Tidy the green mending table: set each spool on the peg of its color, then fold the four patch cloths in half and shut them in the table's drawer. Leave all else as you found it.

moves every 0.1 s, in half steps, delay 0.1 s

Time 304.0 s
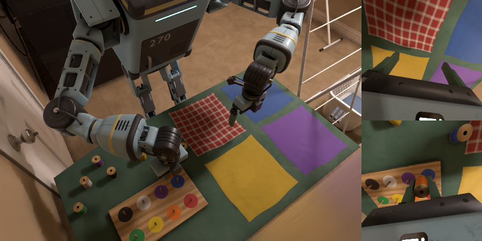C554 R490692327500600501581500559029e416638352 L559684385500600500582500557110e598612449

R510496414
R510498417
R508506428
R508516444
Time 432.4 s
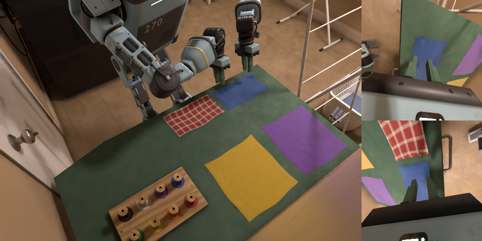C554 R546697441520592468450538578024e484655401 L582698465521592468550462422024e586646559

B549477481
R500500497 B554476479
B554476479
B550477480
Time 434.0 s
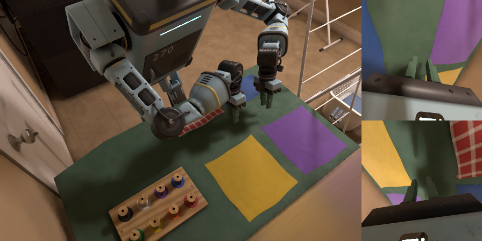C554 R554697391517593466458537583024e488655357 L592698411517593466541462417024e607646503

R492508443508496504500 L494506449508498504500
R491510429511496504503 L493510438511496504504
R491510422512496506500 L491510432512496506500
R491510422510496507504 L491510432512496506503
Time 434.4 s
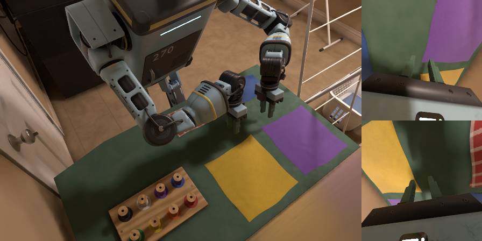C554 R552699378514595473455531584033e482654351 L591700400514595473544469416034e607651490

R490510424510496507500 L491510432510496507500
R492510423512496506504 L492510430510496507504
R491510422512496506500 L492508430510496507500
R491510422509498506504 L492508430511496504504
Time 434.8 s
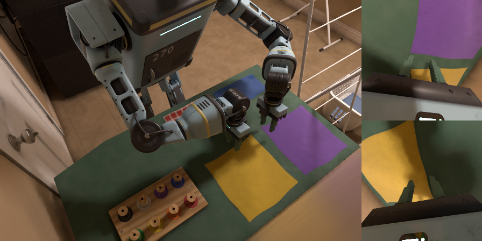C554 R550701361510598482451521585041e474652343 L589703385510598481548479415041e603654471

R490510424509498506500 L492510433511496504500
R490510424510496507504 L492508433509496506504
R491508422510496507500 L491508432510496507500
R491508422511496504503 L491508432510496507503
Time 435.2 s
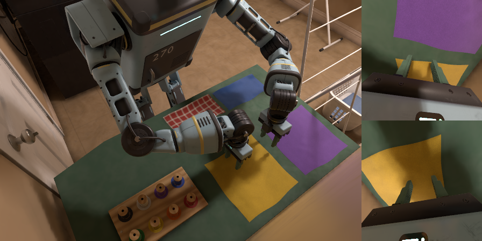C554 R548704344505599490448511585049e469650339 L587705370505599490552488415049e597654453

R491510422511496504500 L492508430509496506500
R490510424509496506500 L494508432509496506500
R492506440508498507500 L495506446508496504500
R495504456505498504500 L497504462506498501500
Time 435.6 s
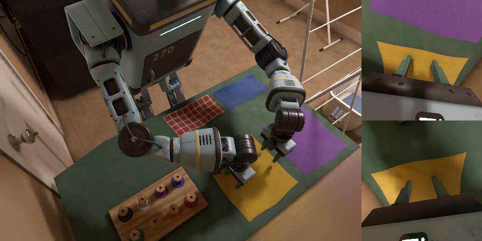C554 R545706328501600498445502584052e468647337 L585707356500600498554498416052e588650435

R497502477 L498502481503498500500
R500500493500500500503 L500502493500498500503
R500500500 L502500499
hold
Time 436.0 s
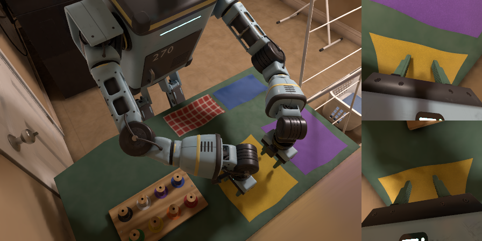C554 R545706324500600500445500583055e469646337 L585707352500600500556500417055e582648428

hold
hold
R498506501 L498506501
R500512503 L500512503
R500518503 L500518503
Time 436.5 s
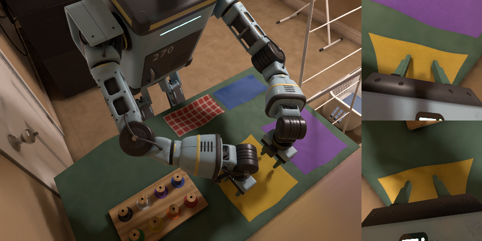C554 R545707324500600500445500583055e469646337 L585708352500600500556500417055e582648429

R498520504 L500518503
R497518502 L498516501
R500512500 L500512500
R502508499 L500510500
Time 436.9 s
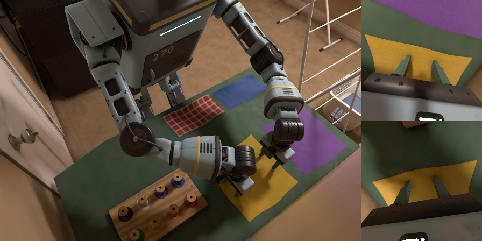C554 R544711325500600500445500583055e469648338 L585711353500600500556500417055e582649429

R502508499500500500497 L500508500
R502510499500500500496 L500508500500500500497
hold
hold
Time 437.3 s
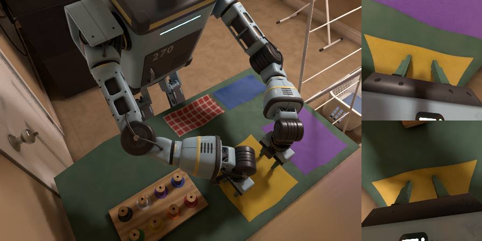C554 R544711325500600500445499583052e469648339 L585712353500600500555500417052e581649429

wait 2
R502508499499500498503
L500508497500500500503
hold
R500510500500500500497 L500508500498500501497
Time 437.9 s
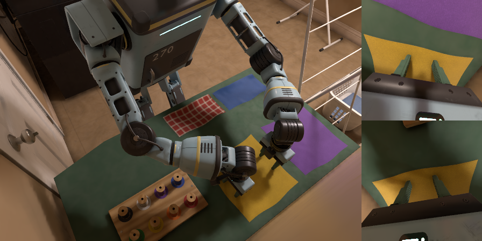C554 R545711325500600500445500583054e469648339 L585712353500600501555501417055e581649429

hold
hold
R502508499499500498496 L500508497500500500497
L500508497500500500496
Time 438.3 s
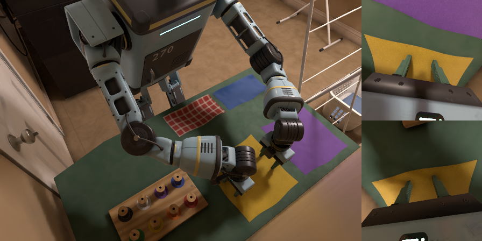C554 R544711325499600500445499583049e470648339 L585712353500600500555500417050e581649429

hold
hold
R503508498500500500494 L500508500500500500494
hold
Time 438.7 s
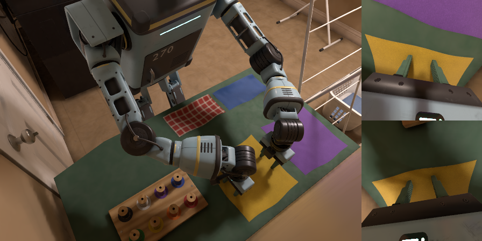C554 R544711325499600500445499583043e469648339 L585712353500600500555500417043e581649429

hold
hold
R500508497500500497495 L502508499500500500494
hold
hold
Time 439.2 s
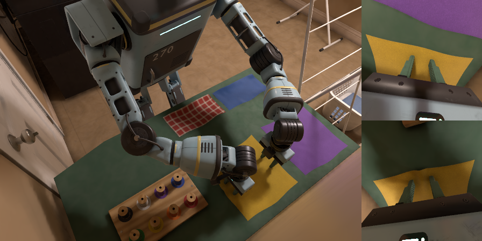C554 R545711325500600500445500583038e469648339 L585712353500600500555500417038e581649429

hold
R500510497500500500494 L502508499498500501495
hold
hold
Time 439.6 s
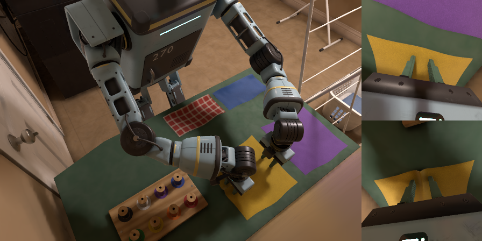C554 R544711325500600501445499583033e469648339 L585712353500600500555500417033e581649429

hold
R500508497500500500494 L502508499500500500494
hold
hold
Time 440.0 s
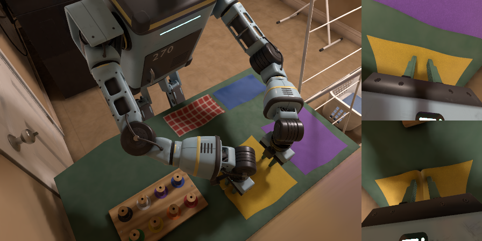C554 R545711325500600501445499583027e469648339 L585712353500600500555500417028e581649429

hold
R500508497499500498494 L502508499500500500494
hold
hold
hold
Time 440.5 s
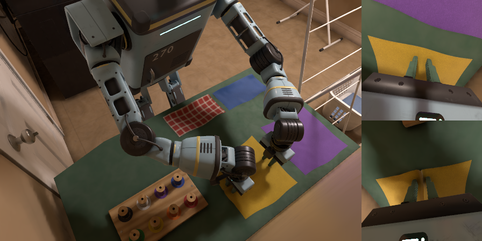C554 R545711325500600500445500583022e469648339 L585712353500600500555500417022e581649429

R500510497500500500494 L500508500500500500494
hold
hold
hold
R500508497498500501494 L502508499500500500495
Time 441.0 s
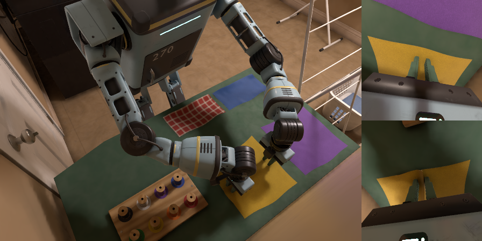C554 R545711325500600500445500584017e469648339 L585712353500600500555500417016e581649429

hold
hold
hold
R500508497500500500496 L502508499500500500496
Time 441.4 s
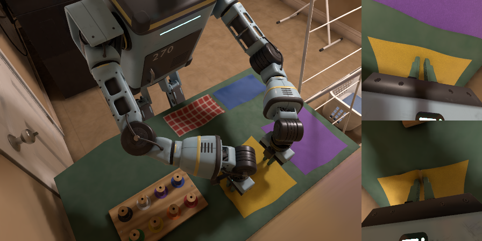C554 R545711325500600500445500584011e470648339 L585712353500600500555500417012e581649429

hold
hold
hold
R500508497500500500495 L502508499500500500495
hold
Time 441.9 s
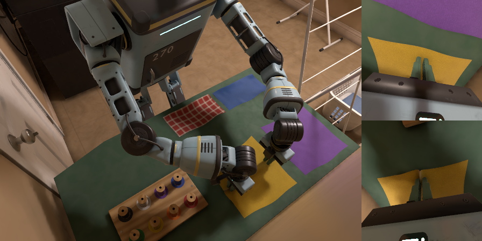C554 R545711325499600500445500584005e470648339 L585712353500600500555500417007e581649429

hold
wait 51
L500500500
L500490500500500500520
R500502497e496494495 L502484499
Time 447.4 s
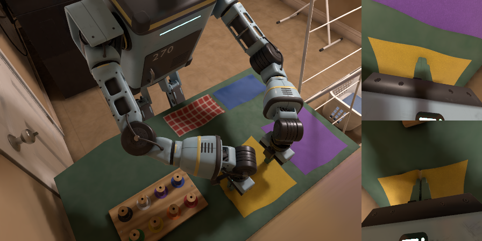C554 R545711325499600500445499584002e470648339 L585711353500600500555500416000e581649429

R500494497 L502484499498500501535
R499484498 L499490498
R498478501 L496494498500500500518
R500480500 L495496496
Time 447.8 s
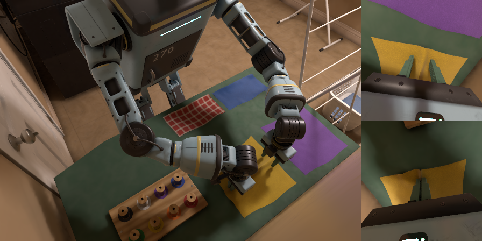C554 R545708325500600500445500584002e469647338 L585708352500600500555500417047e583649429

R500484500 L496500498
hold
R500498500
hold
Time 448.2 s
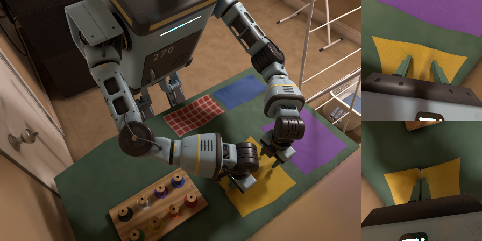C554 R545705325500600500445500584002e469645337 L584708352500600500555500417052e582649429

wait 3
L500502500
hold
hold
L498510501
L498516501
L500520500
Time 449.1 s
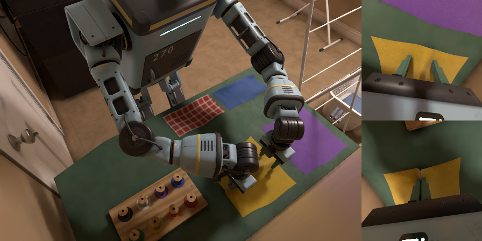C554 R545705325500600500445500584002e469645337 L584709352500600500555500417052e582649429

L502516499
L500514500
L500510500
hold
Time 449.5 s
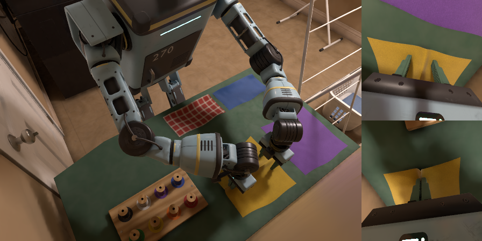C554 R545705325500600500445500584002e469645337 L584712352500600500555500416052e581650429

L500512500500500500495
hold
hold
hold
L502510499500498500494
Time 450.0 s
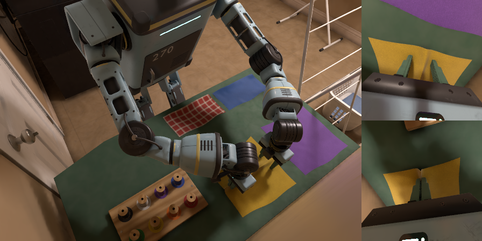C554 R544706325500600500445500584002e469645337 L584712352500600500555500416048e581650428

hold
L500510500498500501494
hold
L500512500500500500494
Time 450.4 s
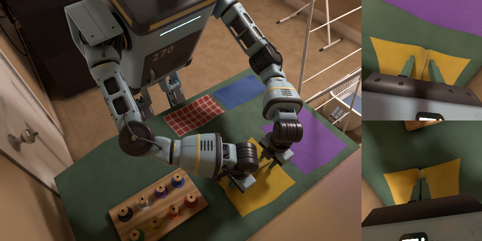C554 R544706325500600500445500584002e469646337 L584712352500600500555500417037e581650428

hold
L500510500500500500494
hold
L500512500498500501494
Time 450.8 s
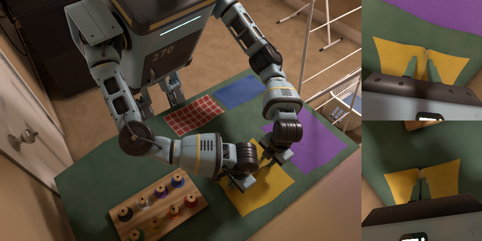C554 R544706325500600500445500584002e469645337 L584712352500600500555500417027e581650428

hold
L501510502500500500494
hold
L502512499500500500495
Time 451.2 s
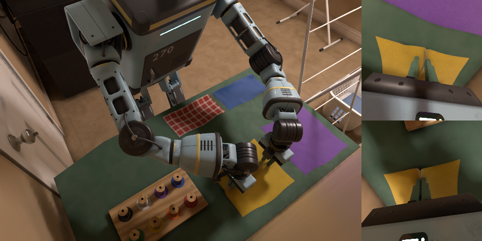C554 R544705325500600500445500584002e469645337 L584712352500600500555500417017e581650428

hold
L501510502500500500495
hold
hold
